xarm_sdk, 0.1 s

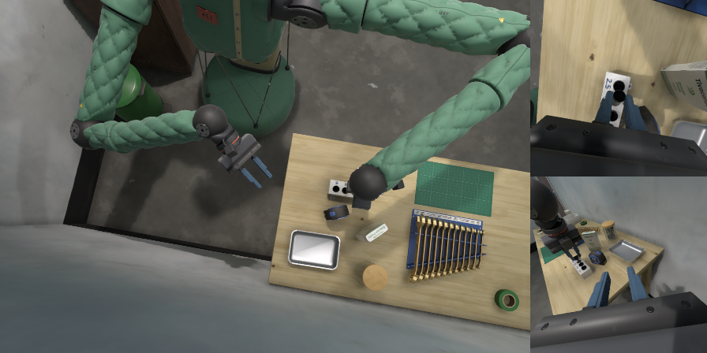R 590 239 166, 48 78 -40, 86 -52 2, 31. L 545 539 63, -2 21 -98, 100 7 -1, 21. Camera 693 274 1002, -13 -4 -99, -24 97 0
right.set_servo_cartesian([590.2, 239.1, 166.1, 177.3, -66.2, 61.2])
right.set_gripper_position(236)
left.set_servo_cartesian([544.8, 538.6, 63.1, -179.6, -12.5, 93.9])
left.set_gripper_position(160)

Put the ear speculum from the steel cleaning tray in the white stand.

right.set_servo_cartesian([590.2, 238.7, 166.2, 177.4, -66.2, 61.2])
left.set_servo_cartesian([543.9, 533.0, 59.1, -179.7, -12.2, 93.9])
left.set_gripper_position(136)
